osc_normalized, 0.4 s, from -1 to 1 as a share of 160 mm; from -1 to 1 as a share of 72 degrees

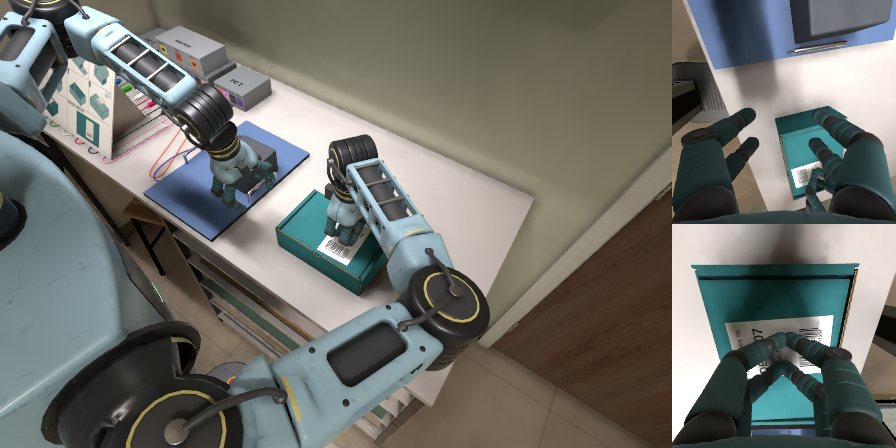R 481 -34 958, -1 -1 -100, -99 -17 1, 0, tips 19 -3 130, 19 6 130, -19 3 130, -19 -6 130. L 381 155 1023, 21 0 -98, 98 0 21, 58, tips 19 37 131, 19 -37 131, -19 -37 131, -19 37 131. Base. Camera 129 -323 1591, 45 41 -80, 70 -71 3

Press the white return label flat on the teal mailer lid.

[-0.005, -0.004, -0.050, 0.000, 0.000, 0.000, 1.00, 0.000, -0.010, 0.004, 0.000, 0.006, 0.006, 0.000, 0.009, 0.005, 0.000, -0.004, 0.005, -0.007, -0.003, 0.003, 0.000, 0.000, 0.000, -0.04, 0.000, 0.000, 0.000, 0.000, 0.000, 0.000, 0.000, 0.000, 0.000, 0.000, 0.000, 0.000, 0.000, 0.000, 0.000]
